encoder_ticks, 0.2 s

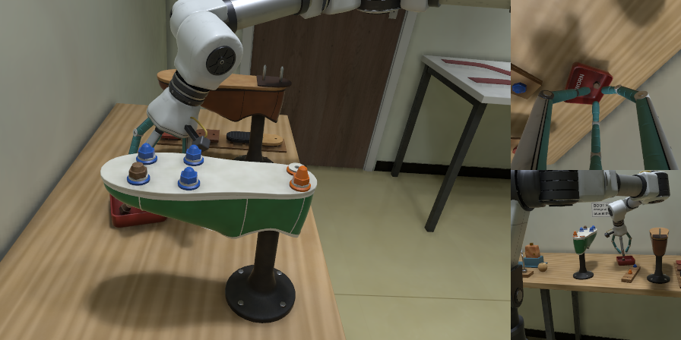R joints 89 48 -100 69 -105 56 -156, 752 -353 68, 43 -10 -90, 90 7 42, 26, tips 0 -20 200, 17 9 200, -17 10 199. Torso joints 330. Camera 663 265 477, -17 -84 -51, -98 15 9
3060,2597,909,2828,853,2682,279,26,0,-20,200,17,9,200,-17,10,199,330

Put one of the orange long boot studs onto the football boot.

3078,2657,911,2896,906,2759,259,26,0,-19,200,17,9,200,-17,10,199,330
